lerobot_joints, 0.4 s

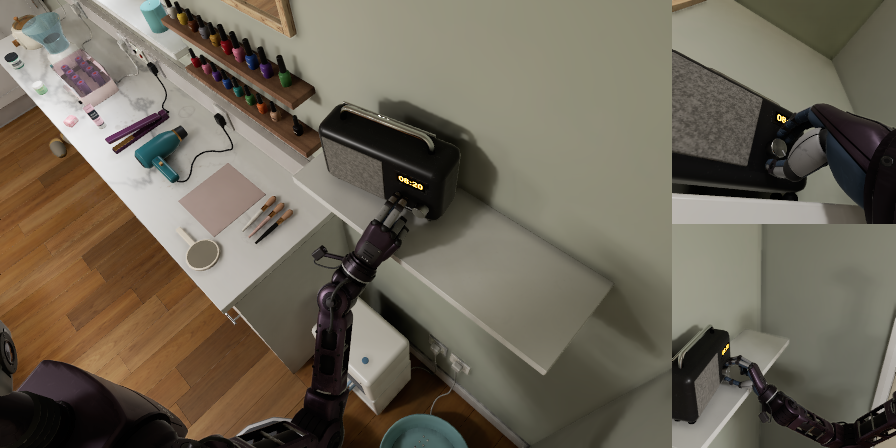R joints 23 14 -9 108 -73 -30 97, 605 -223 53, 99 -10 0, -3 -35 94, 32, tips 14 18 104, 20 62 105, 5 62 105, -8 35 50, -18 34 45. Torso joints 880. Camera 193 -436 711, 42 37 -83, 48 -86 -14
{"j1.pos": 23.3, "j2.pos": 13.9, "j3.pos": -8.8, "j4.pos": 108.2, "j5.pos": -72.9, "j6.pos": -29.6, "j7.pos": 96.6, "grip.pos": 39, "thumb_x.pos": 14.3, "thumb_y.pos": 17.7, "thumb_z.pos": 104.2, "index_x.pos": 19.8, "index_y.pos": 62.1, "index_z.pos": 104.9, "middle_x.pos": 4.7, "middle_y.pos": 62.0, "middle_z.pos": 105.2, "ring_x.pos": -8.1, "ring_y.pos": 35.0, "ring_z.pos": 49.9, "little_x.pos": -18.3, "little_y.pos": 34.0, "little_z.pos": 44.9, "t1.pos": 879.9}

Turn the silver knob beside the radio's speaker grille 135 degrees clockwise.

{"j1.pos": 22.7, "j2.pos": 14.0, "j3.pos": -9.0, "j4.pos": 109.4, "j5.pos": -72.1, "j6.pos": -30.0, "j7.pos": 95.7, "grip.pos": 40, "thumb_x.pos": 12.6, "thumb_y.pos": 16.9, "thumb_z.pos": 104.2, "index_x.pos": 19.9, "index_y.pos": 62.0, "index_z.pos": 105.7, "middle_x.pos": 5.7, "middle_y.pos": 61.8, "middle_z.pos": 104.9, "ring_x.pos": -8.1, "ring_y.pos": 34.4, "ring_z.pos": 54.0, "little_x.pos": -17.9, "little_y.pos": 33.2, "little_z.pos": 47.7, "t1.pos": 879.9}
